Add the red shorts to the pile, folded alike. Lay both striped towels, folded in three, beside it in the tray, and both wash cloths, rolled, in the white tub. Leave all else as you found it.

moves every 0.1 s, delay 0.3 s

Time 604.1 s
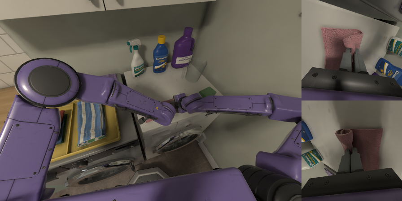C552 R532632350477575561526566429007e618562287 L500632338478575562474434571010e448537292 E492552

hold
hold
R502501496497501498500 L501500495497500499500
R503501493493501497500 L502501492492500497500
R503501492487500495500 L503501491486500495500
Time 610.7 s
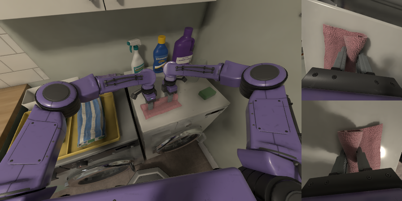C552 R527637361505599489541488409045e583554312 L497637346504599490459511591055e432560299 E492552

R507496501501500504503 L504499500e502503501
R512496504499500504500 L507499502
R516495507499500505500 L510500504500500500503
R521494509499500505500e518506493 L513500506
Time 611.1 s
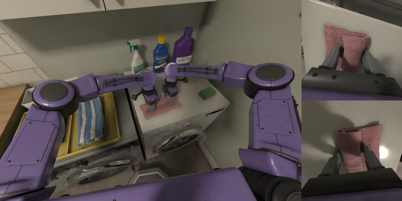C552 R529636360501600493541493409063e586553311 L497637345503600493459508591060e432559300 E492552

R523493510499500505500e518507493 L514500506
R523493510499500505500 L514500506
R522492509498501506500 L513500506
R519492509498501508500 L512500506
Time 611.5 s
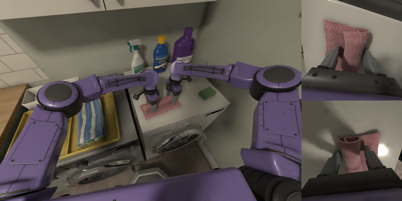C552 R535634363496600492541494409063e592555308 L501637347503600493459508591063e436561300 E492552

R518491507497500510500 L512500505
R517491507497500511500 L511500505500500500497
R517491506497500512500 L511500505500500500497
R516490506497501512500 L511500505
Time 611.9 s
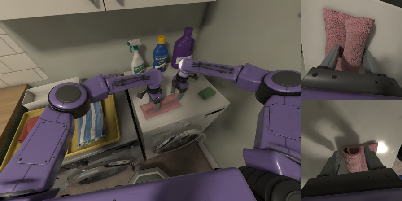C552 R541632366488599490541496409063e597557306 L505637349503600493459508591063e441563300 E492552

R517489506497501512500 L510500505
R517489505497500511500 L511501505
R516489505497500511500 L510501505
R514490504497500510500 L509501504
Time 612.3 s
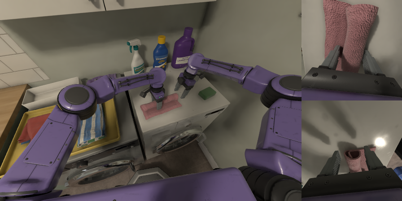C552 R547629368474596486541498409063e601559303 L509637351503600493459508591060e446564300 E492552

R511492504498500508500 L507500503
R507495502499500505500
R503497501
hold
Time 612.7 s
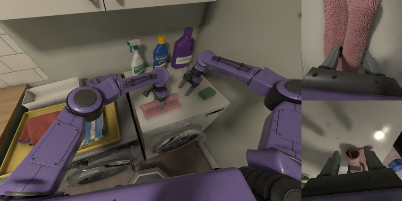C552 R551626369464592483541499409063e604561302 L512637352503600493459508591060e451566299 E492552

hold
hold
R497503499500500497500 L496500499
R493505497501500494500 L491499496
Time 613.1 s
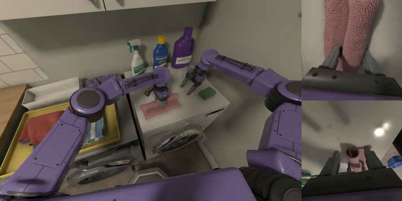C552 R553625369461591483541500409063e604561302 L513637352503600493459508591060e452566299 E492552

R487509496502500491500 L484499493
R483511495503499488500 L479499492500499500503e473491503
R480513494504499487500 L478499491e471493502
R479513493504499486500 L479499491
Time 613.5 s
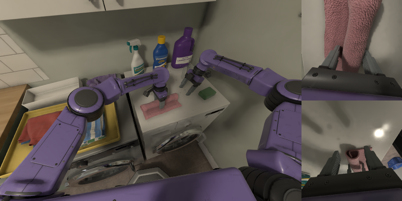C552 R551626369466593484541499409063e603560302 L510637351503600493459508591060e448565299 E492552

R479512493503499488500 L481499491
R479511492503499489500 L483499492
R478511492503500490500e485497509 L484500492
R478511491503500490500 L484500493
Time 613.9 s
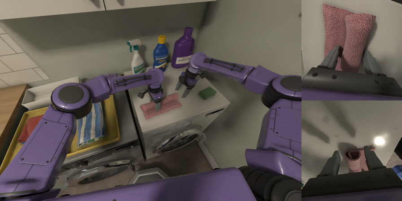C552 R545630367480597487542496409063e599557305 L504636348503600493458507591063e439562300 E492552

R479510492502500490500 L486500494
R480508492502499490500 L487500494
R480506492502499492500 L489500494
R480505492502499494500 L490500495
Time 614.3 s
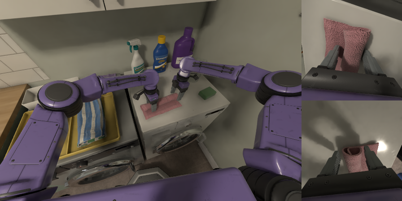C552 R537634364493599490542494409063e594556308 L498636346503600493458507591063e433560299 E492552

R482504492502500495500 L492500496
R485503494501500496497 L494500497500500500497
R490502495497500495500 L497500498496500498500
R496501497492500495500 L498500499492500496497
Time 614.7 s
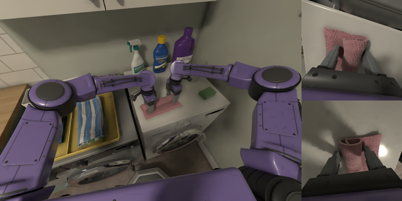C552 R530636361501600493542493409063e588554310 L495637344503600493458508590063e429558299 E492552

R499501499490500494497 L499500500489500495500
R500500501489500495500 L499500500489500495497e502516503
R500500501490500495497 L500500500490500496500
R500500500492500497500 L500500500492500497497
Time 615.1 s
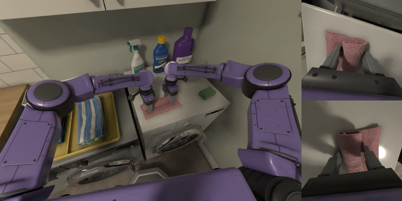C552 R529636360507599485541483410057e582554313 L494637344507599485459517589055e428560299 E492552

R499500500499500499497 L500501500498500499500
R499501501505500502500 L500502501505500502497
R499501502511500505497e522498493 L500502501511500505500
R499499502515500507500 L500500502515500507497
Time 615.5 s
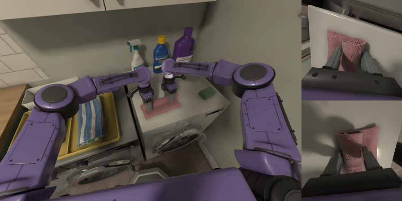C552 R529636361510597478540475412050e576555315 L494636344510597478459525588051e430564300 E492552

R500498502517500508497 L500498502517500508500
R500497501518500508500 L500497501518500508497
R500496500518500508497 L500496500518501508500
R500496499517500508500 L499496499517501508497e502481496
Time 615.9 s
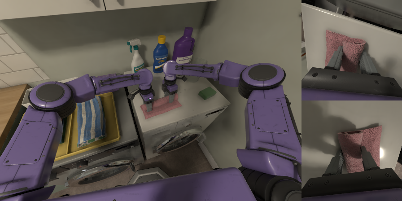C552 R528636361503600495541494409044e584554312 L494636345502600494458506590042e428559299 E492552

R500496499517499508497 L500496499517500508500
R500497499517499508500 L500496499517500508497
R500496500518500509497 L501497500518500508500
R500497499518500509500e527506483 L500497499518500508497
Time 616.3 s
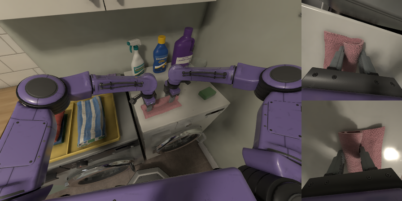C552 R528635361494599515541516410039e594552307 L494635345493599514459484590036e429552298 E492552

R500497499518500508497 L500497499518500508500
R500498499517500508500 L500497499517500508497e518485495
R500498499517500508497 L500498500517500508500
R500498499517500508500 L500497500517500508497
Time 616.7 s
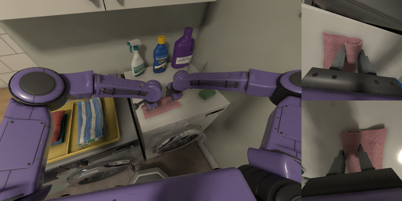C552 R528634361485593534539538416033e602553301 L494634344484593534461462584030e434545296 E492552

R500497499518500508497 L501498499518500508500
R501497499518500508500 L501497498518500508497
R501497498518500508497 L501497498518500508500e529491492
R501497498518500508500 L501497498518500508497
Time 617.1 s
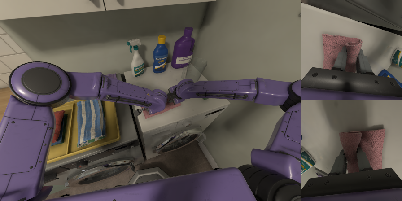C552 R528634361477584550535554424027e609556296 L494634344477584549465446576027e441540294 E492552

R500497498518500508497 L501497497518500508500e526501496
R501497498518500508500 L501497497517500508500e522507499
R501497497515499507500 L501497497515500507500e516510501
R501497498512499506500 L501498498512500506500
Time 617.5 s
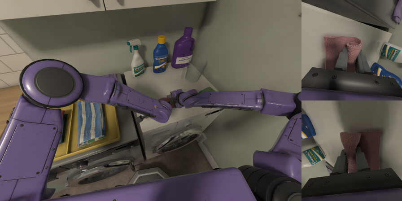C552 R529633360470568567528574438022e615563291 L494633343469567567471426561023e451538291 E492552

R500498499508500503500 Le508505500
R500499499
hold
hold
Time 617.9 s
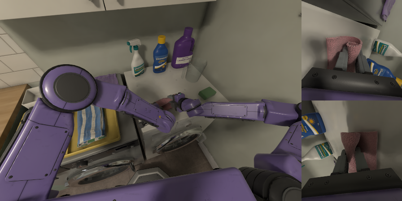C552 R529632359465557574524582448022e619568287 L494632343465557575476418551023e456541291 E492552

L500500499
hold
L500499500500500500507
Le494503503
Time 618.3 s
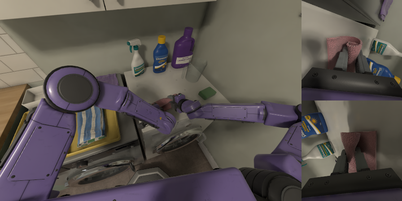C552 R529632359466556575524583449022e619568287 L495632343465556575476417551023e456541292 E492552

L499498501500500500510e490505505
L498497501e488507506
L495499499e488504505
L490499496e489499502
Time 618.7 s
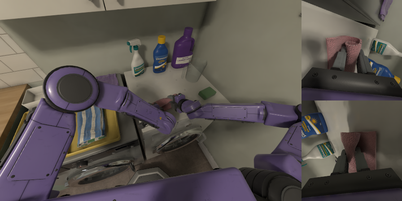C552 R529632359466556575524583449022e619568287 L494631343465556575477417551040e455542292 E492552

L486499493e489495500
L482499491e488492499
L480499490500500500503e487491499
L478499490499500500500e485490498
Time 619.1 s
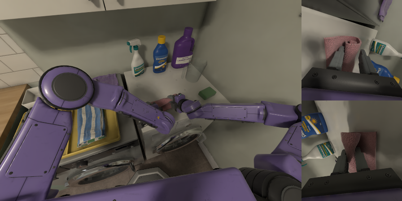C552 R529632359466556575524583449022e619568287 L491631342465556575477417551040e451542293 E492552

L480499490498500499500e484491498
L484498492496500498500e482492498
L490496494493500497505e477493499
L496492496487500495500e470495499
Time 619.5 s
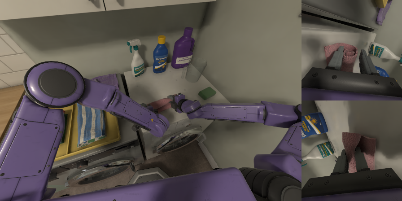C552 R529632359466556575524583449022e619568287 L485631338466557575476418552043e446539293 E492552

L500488499483499493503e463496499
L503484501480500491500
L504484502480500490503
L506486502480501489500
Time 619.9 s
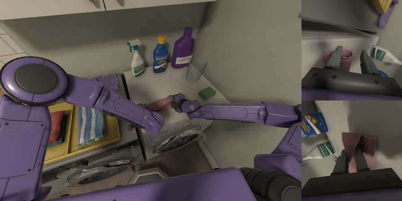C552 R529632359466556575524583449022e619568287 L483628337469567567472426561051e437537292 E492552

L509489503481501489500
L512491505481501489500
L515492507481501488505e484517505
L518493508481501488500e489521507
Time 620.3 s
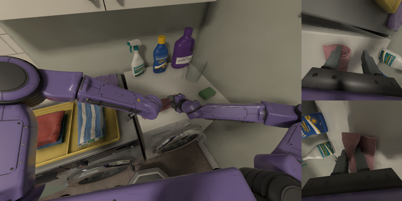C552 R529632359466556575524583449022e619568287 L485624338478584550465445576054e426538292 E492552

L520494509481501488500
L521496509481501488500
L523497509482501488504
L524499509482501488500
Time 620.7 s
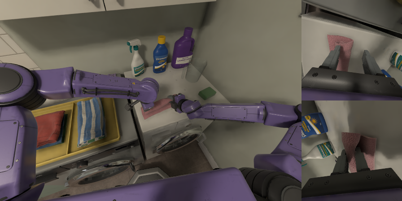C552 R529632359466556575524583449022e619568287 L491621340490595531460468586059e422543293 E492552

L524500509482500489500
L525501509483500489500
L526502510483500490500
L527504511484500490500e528528509
